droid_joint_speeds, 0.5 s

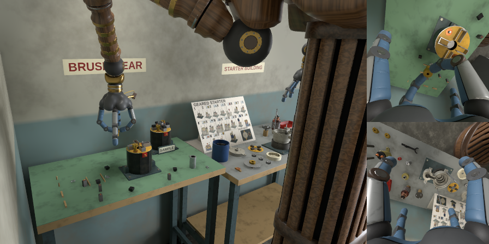R joints 107 65 -77 121 74 -113 -56, 390 -637 1060, 0 0 -100, 44 90 0, 195, tips 0 -110 179, 109 0 179, 0 109 179, -109 0 179. L joints 49 121 -139 110 116 -39 98, 613 407 983, 0 1 -100, -43 -90 -1, 19, tips 0 19 162, 121 0 175, 1 -19 162, -118 0 176. Torso joints 394. Base. Camera -393 791 1373, 77 -56 -31, -58 -81 3

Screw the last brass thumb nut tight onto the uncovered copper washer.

[0.00, 0.00, -0.01, 0.00, -0.01, 0.00, 0.00, 0.00, 0.000, 0.000, 0.000, 0.000, 0.000, 0.000, 0.000, 0.000, 0.000, 0.000, 0.000, 0.000, -0.12, -0.03, 0.12, 0.20, -0.26, -0.03, 1.67, 0.98, 0.000, 0.000, 0.000, 0.000, 0.000, 0.000, 0.000, 0.000, 0.000, 0.000, 0.000, 0.000, 0.004, 0.000, 0.000, 0.000]
